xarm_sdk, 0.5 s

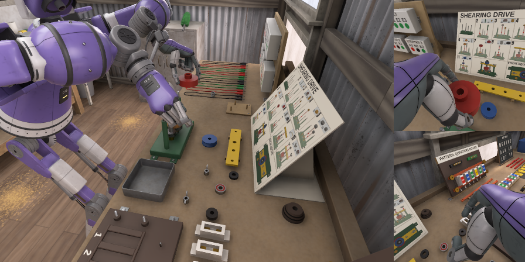R 585 -229 238, 50 26 -82, 46 -89 0, 25, tips 16 19 106, 16 74 108, 6 44 74, -10 40 66. L 522 38 230, 26 -33 -91, -79 -62 0, 41, tips 14 -10 124, 15 -86 126, 6 -45 63, -10 -43 56. Base. Camera 694 -679 529, -16 80 -58, 98 19 0
right.set_servo_cartesian([584.6, -228.9, 238.5, 179.9, -34.6, 27.7])
right.set_gripper_position(219)
right.move_thumb(16.4, 19.2, 106.4)
right.move_index(16.3, 74.2, 107.8)
right.move_middle(6.1, 43.7, 74.0)
right.move_ring(-10.1, 40.2, 65.6)
left.set_servo_cartesian([521.7, 38.4, 230.2, -179.7, -25.0, -51.9])
left.set_gripper_position(361)
left.move_thumb(14.2, -9.6, 124.5)
left.move_index(14.9, -85.7, 125.5)
left.move_middle(6.1, -44.9, 62.7)
left.move_ring(-9.9, -43.4, 55.6)
base.move(0.0, 0.0, 0.0)

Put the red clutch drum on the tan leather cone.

right.set_servo_cartesian([584.6, -228.7, 238.8, 179.9, -34.6, 27.7])
right.set_gripper_position(221)
right.move_index(16.5, 73.4, 107.7)
right.move_middle(6.3, 43.6, 74.2)
right.move_ring(-10.1, 40.2, 65.7)
left.set_servo_cartesian([473.0, 3.9, 219.7, -180.1, -24.5, -38.4])
left.set_gripper_position(228)
left.move_thumb(16.4, -32.7, 121.6)
left.move_index(17.2, -62.6, 123.3)
left.move_middle(6.1, -45.0, 62.7)
left.move_ring(-9.9, -43.5, 55.6)
base.move(0.0, -0.2, 0.0)
